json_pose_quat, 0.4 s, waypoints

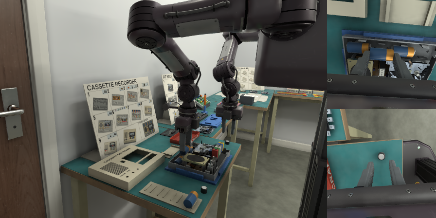R 250 -238 851, -1 -17 -98, -100 1 0, 30. L 354 27 849, 0 0 -100, -1 -100 0, 47. Base. Camera 63 758 1183, 46 -86 -24, -88 -48 3
{"right": {"position": [0.250, -0.238, 0.851], "rotation": [0.063, 0.702, -0.707, 0.060], "gripper": 0.030}, "left": {"position": [0.354, 0.027, 0.849], "rotation": [0.002, -1.000, 0.004, 0.001], "gripper": 0.047}, "base": [0.000, 0.000, 0.000]}

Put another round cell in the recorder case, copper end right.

{"left": {"position": [0.354, 0.028, 0.845], "rotation": [0.001, -1.000, 0.002, 0.000], "gripper": 0.037}}
